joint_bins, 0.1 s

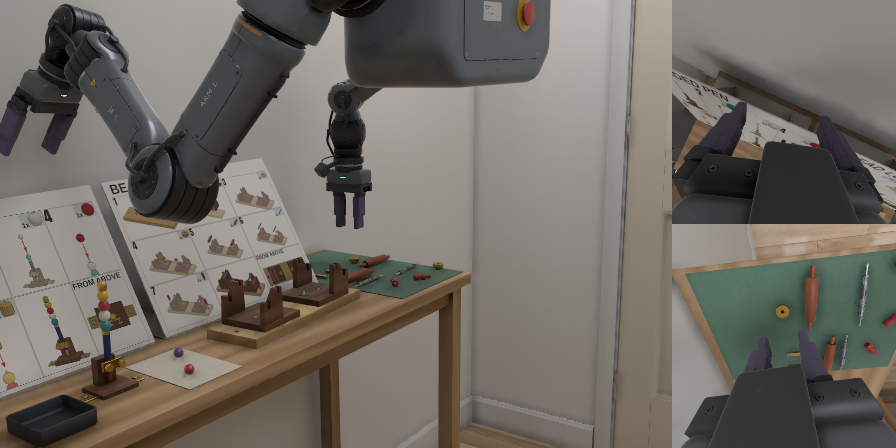R joints 82 51 -117 73 -57 4 -160, 507 -433 102, 0 1 -100, -100 -9 0, 38. L joints 29 13 -11 104 6 -104 16, 614 291 344, 48 21 -85, 26 -96 -8, 94. Torso joints 626. Base. Camera -584 1007 464, 61 -77 -20, -79 -61 -2

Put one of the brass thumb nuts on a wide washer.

123 124 127 119 133 131 125 103 128 128 128 128 128 128 128 255 128 128 128 128
